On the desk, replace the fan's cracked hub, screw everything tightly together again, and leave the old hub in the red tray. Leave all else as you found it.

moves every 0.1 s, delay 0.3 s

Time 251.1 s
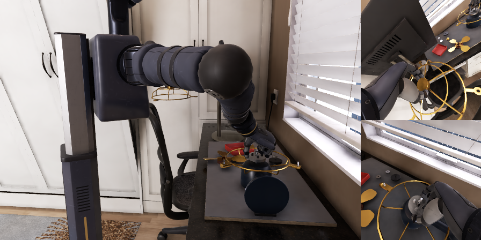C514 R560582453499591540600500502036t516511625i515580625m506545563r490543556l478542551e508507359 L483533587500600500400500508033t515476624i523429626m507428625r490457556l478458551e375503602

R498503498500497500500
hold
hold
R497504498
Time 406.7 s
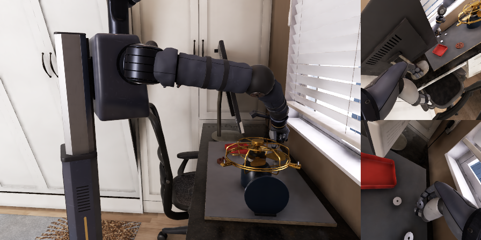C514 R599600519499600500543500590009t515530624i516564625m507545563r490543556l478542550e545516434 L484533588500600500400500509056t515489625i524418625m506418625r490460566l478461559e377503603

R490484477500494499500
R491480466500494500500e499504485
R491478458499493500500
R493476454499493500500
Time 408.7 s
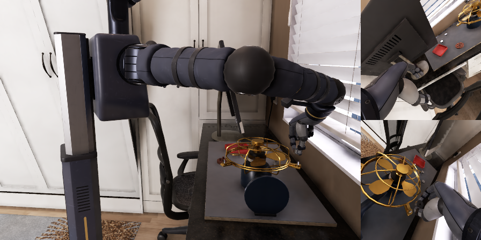C514 R586572437500600501493499600009t516530624i516564625m507545563r490543556l478542550e520507368 L484533588500600500400500509056t515489625i524418625m506418625r490460566l478461559e377503603

hold
hold
hold
hold
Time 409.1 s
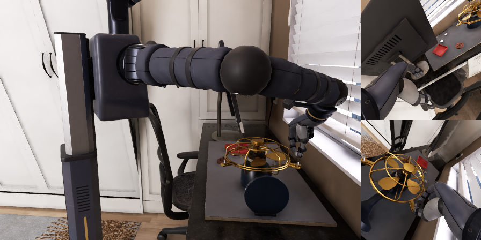C514 R585572435500600500492500600009t516530624i516564625m507545563r490543556l478542550e519507367 L484533588500600500400500509056t515489625i524418625m506418625r490460566l478461559e377503603

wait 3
R500506499
R501511499
R501512499
R500510499500499500500
R498506499
hold
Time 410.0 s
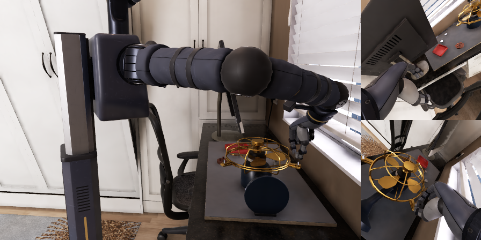C514 R586574435500600500492500600009t516530624i516564625m507545563r490543556l478542550e520508367 L484533588500600500400500509056t515489625i524418625m506418625r490460566l478461559e377503603

R498501499
R499501499
R499501500
R498501501
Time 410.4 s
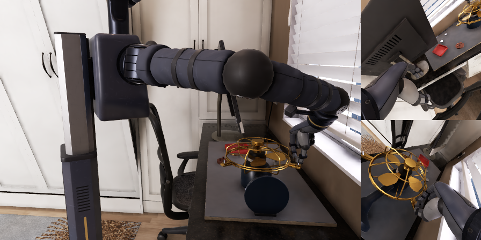C514 R586577435500600500491500600009t516530624i516564625m507545563r490543556l478542550e520508368 L484533588500600500400500509056t515489625i524418625m506418625r490460566l478461559e377503603

R497501500
R496501499
hold
R498501498
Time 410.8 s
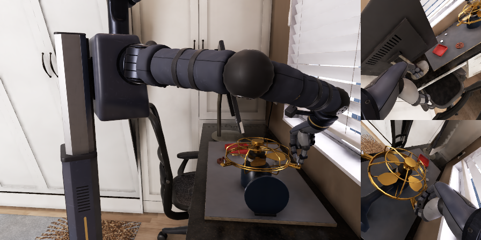C514 R586577435500600500491500600009t516530624i516564625m507545563r490543556l478542550e521509369 L484533588500600500400500509056t515489625i524418625m506418625r490460566l478461559e377503603

hold
R499501499
hold
R498501500
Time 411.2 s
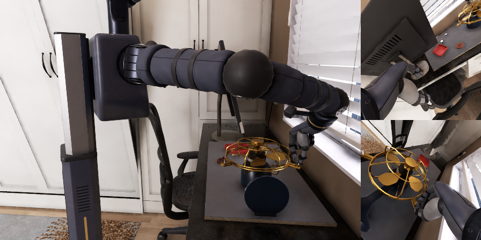C514 R586578435500600500491500600009t516530624i516564625m507545563r490543556l478542550e520509368 L484533588500600500400500509056t515489625i524418625m506418625r490460566l478461559e377503603

hold
Rt500510497
hold
hold
R497502499t501516495i502485495l500500501
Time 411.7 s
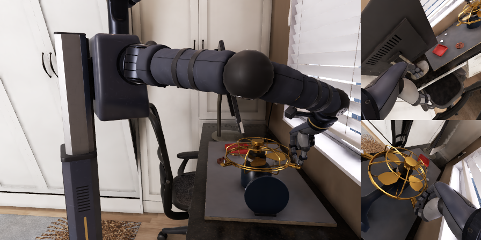C514 R586578435500600500491500600009t516530624i516564625m507545563r490543556l478542550e521509369 L484533588500600500400500509056t515489625i524418625m506418625r490460566l478461559e377503603

R497504499500502500500t501519494i502483494
R498503499500511500500i502482494
R498501500500521500500
R498501499500530500500e504497503
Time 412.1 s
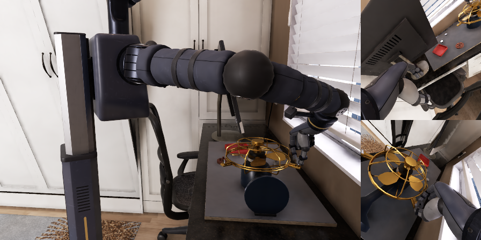C514 R586578435500600500491500600008t516531624i516564625m507545563r490543556l478542551e521509368 L484533588500600500400500509056t515489625i524418625m506418625r490460566l478461559e377503603

R499502499500536500500
R499502499499536500500
R498501499500533500500
R498502499500531500500
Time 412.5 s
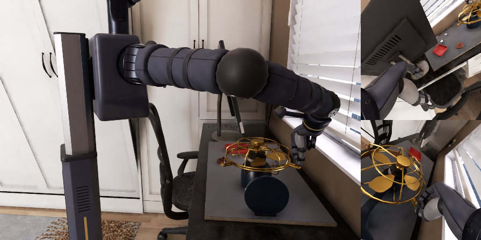C514 R586579435499600500520500598008t514531624i515563625m507545563r490543556l478542551e516507364 L484533588500600500400500509056t515489625i524418625m506418625r490460566l478461559e377503603

R498502499500531500500
R498502499500531500500
R498502499499531500500
R498502499499532500500
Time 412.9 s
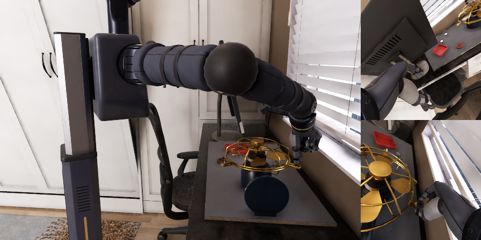C514 R586579435500600500565500576008t514531624i515563625m507545563r490543556l478542551e511506360 L484533588500600500400500509056t515489625i524418625m506418625r490460566l478461559e377503603

R498502498500537500500
R499502498500543500500t504519494i503482494l501500500
R499502498500547500500
R498502499500549500500e546505543
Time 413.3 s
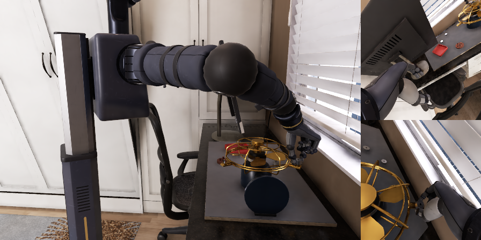C514 R586579435500600500592500539008t514531624i515564625m507545563r490543556l478542551e511506360 L484533588500600500400500509056t515489625i524418625m506418625r490460566l478461559e377503603

R498502499500550500500
R498501499499550501500
R498501499499550501500
R498502499500550501500e536510554
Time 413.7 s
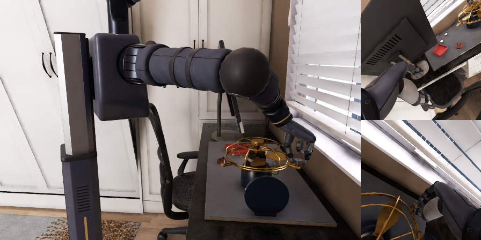C514 R586579435501600501593500463008t516531624i515564625m507545563r490543556l478542551e524508372 L484533588500600500400500509056t515489625i524418625m506418625r490460566l478461559e377503603

R497501499500543500500
R497501499499532500500t500518494
R497501499499519501500
R497501499500507501500
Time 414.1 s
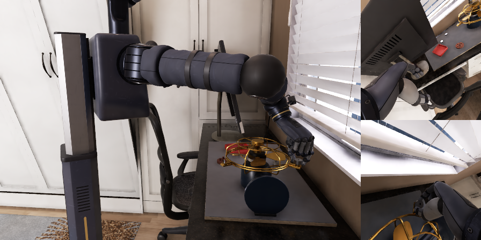C514 R586579435500600501551500414008t516531624i515564625m507545563r490543556l478542551e533510383 L484533588500600500400500509056t515489625i524418625m506418625r490460566l478461559e377503603

hold
hold
R498500498t500512496i502488496
R499499498500497500500t500503499i500497499
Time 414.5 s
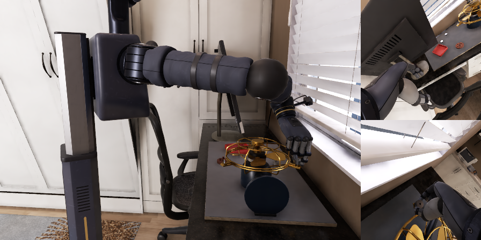C514 R586579435500600500521500402008t516531624i515564625m507545563r490543556l478542551e536512389 L484533588500600500400500509056t515489625i524418625m506418625r490460566l478461559e377503603

R499499498500489500500t500499500i500501500
R499499498501478500500t500498500i500503500
R499499498501465500500t500497500i500503500e497495494
R499500499500455499500t499495500i500504500m500500501r500500501l500500501
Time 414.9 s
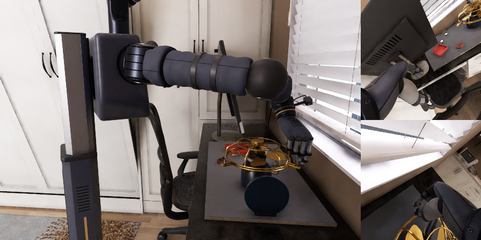C514 R587579435499600500528500404010t517530624i515565625m507545563r490543556l478542551e536512388 L484533588500600500400500509056t515489625i524418625m506418625r490460566l478461559e377503603

R499500499500451499500t499495500m500499505r500498504l500498503
R498501499500450500500t499496500m500498507r500499503l500499503
R498500499500450500500t499498500i500501500m500499507r500498506l501498505
R499500498501450499500t499500500m499500506r500500504l500500503
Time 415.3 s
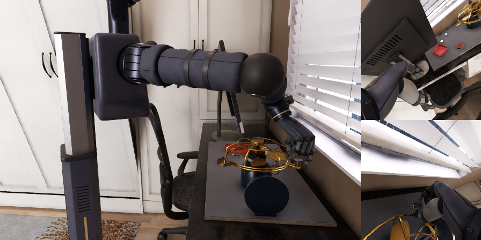C514 R587579435500600500578500438017t516525624i515569625m507544564r490542557l478541552e528509376 L484533588500600500400500509056t515489625i524418625m506418625r490460566l478461559e377503603

R499500498501452499500m499501504r500500504l500500503
R498500499501454500500m500500502r500500502l500500502
R498500499501459500500m500500502r500500502e504497502
R499500499501465499500
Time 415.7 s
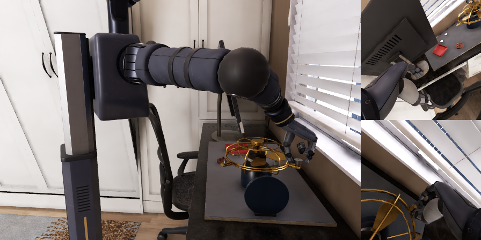C514 R587579435499600499600501498018t515523624i515570625m506543572r490541563l478540557e518508366 L484533588500600500400500509056t515489625i524418625m506418625r490460566l478461559e377503603

R500500499501469499500r500499501l501500501
R499501499501469500500r500499501
R498500498500469500500l500499501
R498500499500469500500
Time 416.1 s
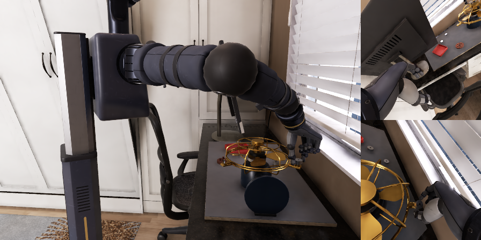C514 R586579435499600499584501554018t515523624i515570625m506543574r490541565l478540558e510506360 L484533588500600500400500509056t515489625i524418625m506418625r490460566l478461559e377503603

R498500500500467500500
R498500501501462500500e533515528
R497500501501460500500
R496501501501465500500
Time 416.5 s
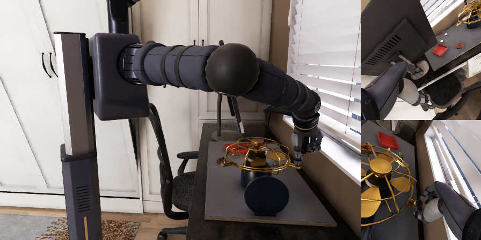C514 R587579434499600499551501586018t515523624i515570625m506543574r490540566l478539560e511506361 L484533588500600500400500509056t515489625i524418625m506418625r490460566l478461559e377503603

R498500500500473499500
R498500499500485500500
R498500499500495500500
hold
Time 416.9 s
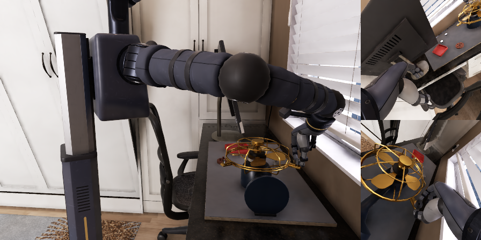C514 R587579435500600500500500600018t515523624i515570625m506543574r490540566l478539560e518510366 L484533588500600500400500509056t515489625i524418625m506418625r490460566l478461559e377503603

hold
R498501499t500505500i500496500
R497501499500501500500
Ri500496500
R498500499500501500500t500504500i500495500
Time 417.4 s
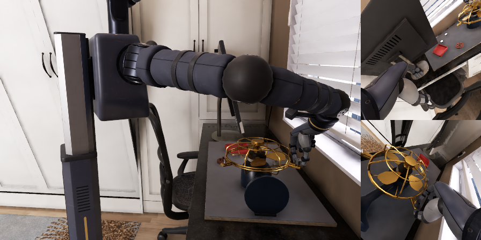C514 R587579435500600500491500600018t515524624i515570625m506543574r490540566l478539560e521511369 L484533588500600500400500509056t515489625i524418625m506418625r490460566l478461559e377503603

Rt500501500i500498500
R498501499500503500500t500505499i500494499m500500499
R498501500500512500500t501512496i502488496m500500497r500500497l501501498
R498500499499521500500t502519494i503481494
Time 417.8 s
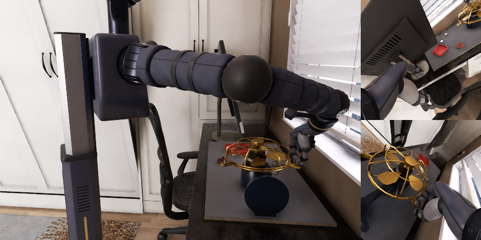C514 R586579434500600500492500600011t515529624i515566625m506543574r490540566l478539560e520511368 L484533588500600500400500509056t515489625i524418625m506418625r490460566l478461559e377503603

R498500499499530499500m500500497r500500497l501501497
R498500499500536499500t502519494i502482494m500500497r500500497
R498500499500537500500t503519494m500500497r500500497l500500498
R498500499500534500500m500500497r500500497l500500498
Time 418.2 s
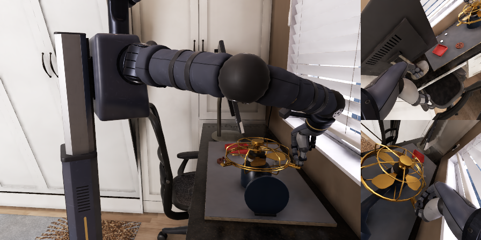C514 R586579435499600500509500600008t515530624i516564625m506543572r490540563l479540558e517510366 L484533588500600500400500509056t515489625i524418625m506418625r490460566l478461559e377503603

R499501499500532500500
R498501499500532500500m500500497r500501497l500501498
R498500499500532500500
R498501499500532500500m500500497l500501498
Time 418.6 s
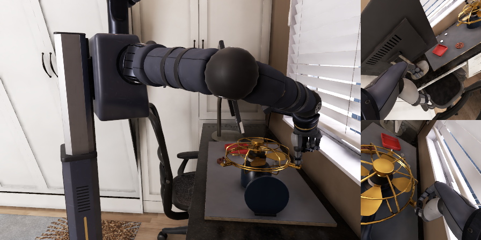C514 R586579435500600500558500581007t515531624i515563625m506543568r490540560l479540555e511508360 L484533588500600500400500509056t515489625i524418625m506418625r490460566l478461559e377503603

R499501500500534500500t502518494r499501498l500501498
R499500500500539500500
R499500499499544499500m500501499r500501499e537510530
R499501499499547499500
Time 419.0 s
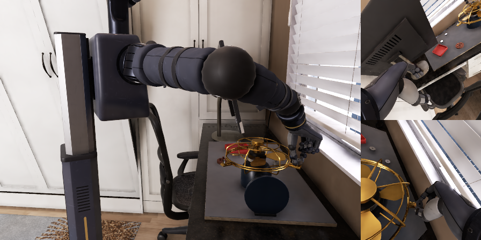C514 R586579435499600500589501546007t515531624i515563625m506543565r490541558l478541553e510508360 L484533588500600500400500509056t515489625i524418625m506418625r490460566l478461559e377503603

R499500500500549500500
R499500500500550500500e545511548
R499500499500550500500
R499500499499550501500
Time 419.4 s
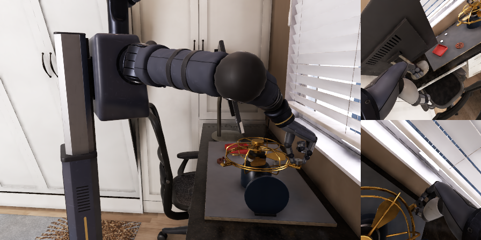C514 R586579435500600500597500475008t515531624i515563625m506544563r490542556l478542551e521511369 L484533588500600500400500509056t515489625i524418625m506418625r490460566l478461559e377503603

R499500500499548501500t502518494i503484494m500501499r499501500
R499500500500540501500
R498500499500529501500e521508539
R498500499500516500500t504519494
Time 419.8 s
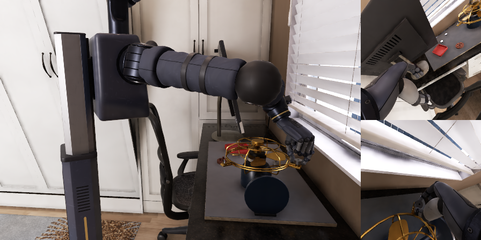C514 R586579435500600500554500416008t515530624i515563625m506544563r490542556l478542551e532515383 L484533588500600500400500509056t515489625i524418625m506418625r490460566l478461559e377503603

hold
hold
Rt503515496i501488496
R499500499500498501500t501505499i500496499
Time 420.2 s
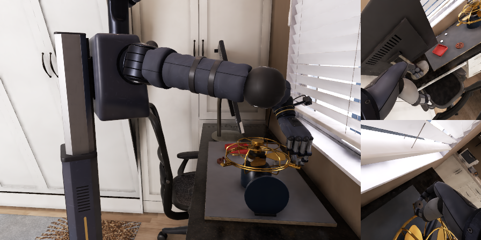C514 R586579435500600500522499402009t514530624i516563625m506545562r490543556l478542551e535517388 L484533588500600500400500509056t515489625i524418625m506418625r490460566l478461559e377503603

R499500499500489500500t500499500i500501500
R498500499500478500500t500498500i501502500
R498501499501465500500t500497500i501503500
R498501499501455500500t499496500i500504500
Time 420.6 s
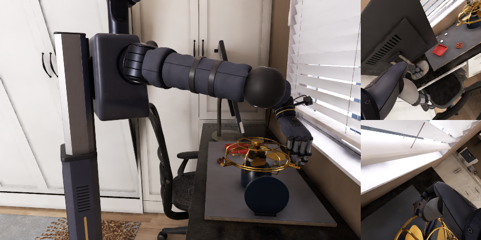C514 R587579435500600500524500403010t514529624i515563625m506545562r490543556l478542551e535516387 L484533588500600500400500509056t515489625i524418625m506418625r490460566l478461559e377503603

R498501499500451500500t500497500i500503500e488493482
R498501499500451500500t500498500i500501500m500500501
R498500499500451500500t501499500i500501500m500499505r500498504l500500503
R498501499500450500500t501499500i499501500m500499506r500499504l501498505
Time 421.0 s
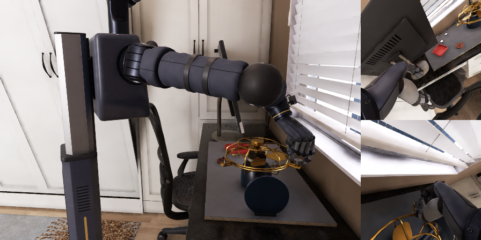C514 R587579435500600500573500431016t514525624i516567625m506545562r490543556l478542551e527513375 L484533588500600500400500509056t515489625i524418625m506418625r490460566l478461559e377503603

R498501499501451500500i499502500m500500506r500499507l500499503
R498500499502454500500m500500506r500499505l501498504
R499500499501459500500m500500502r500499505
R499501499501465500500m500500502r500500502l501499503
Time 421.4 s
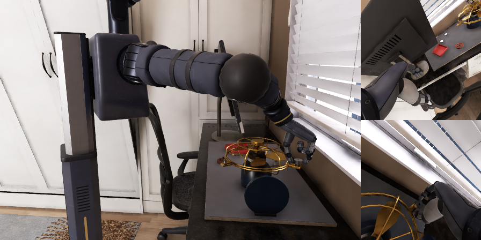C514 R586579435499600499599501490017t514524624i516569625m506544567r490541559l478541554e517510365 L484533588500600500400500509056t515489625i524418625m506418625r490460566l478461559e377503603

R499501499501468500500m500500502r500500502
R499500499501468499500m500499503l500500501
R499500499501468499500m500500502l500500501
R498501499500469500500e529504521
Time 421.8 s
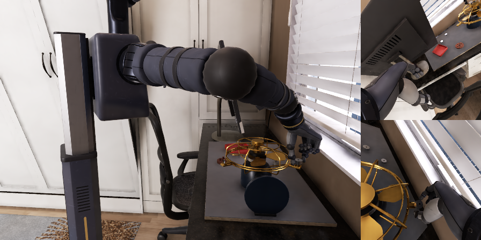C514 R586579435499600499583501555018t515524624i515570625m507544571r490540565l479539559e510508360 L484533588500600500400500509056t515489625i524418625m506418625r490460566l478461559e377503603

R497501500500467500500
R499498501500462499500e533515528
R497500500500461500500
R496502500501467501500
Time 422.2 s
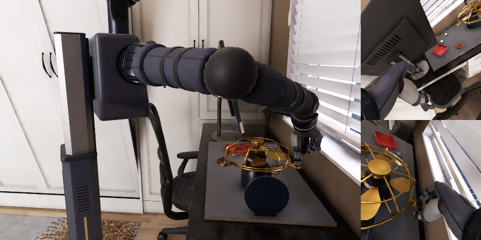C514 R587579434500600499549501587018t515524624i515570625m507544574r490540566l478539560e513508362 L484533588500600500400500509056t515489625i524418625m506418625r490460566l478461559e377503603

R498500500501475500500
R498500500500486500500
hold
hold
